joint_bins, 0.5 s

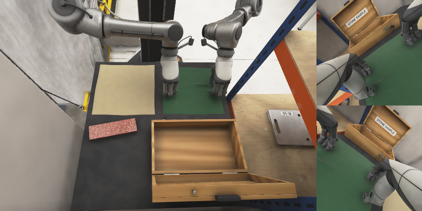R joints 58 31 -76 104 -155 86 -87, 545 -23 816, 1 0 -100, 99 -12 1, 42, tips 14 22 133, 25 78 135, 6 83 134, -11 83 131. L joints 17 30 -42 114 8 -76 47, 568 160 815, 1 -1 -100, -99 13 -2, 39, tips 15 -26 133, 24 -78 134, 6 -83 134, -11 -82 131. Torso joints 770. Base. Camera 953 -162 1473, -44 9 -89, 14 99 3

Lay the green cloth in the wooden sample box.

129 128 128 125 127 126 128 42 129 133 127 128 123 127 128 122 128 128 122 128 129 127 128 125 126 131 128 41 129 123 128 128 134 128 128 134 128 128 134 128 128 128 128 128
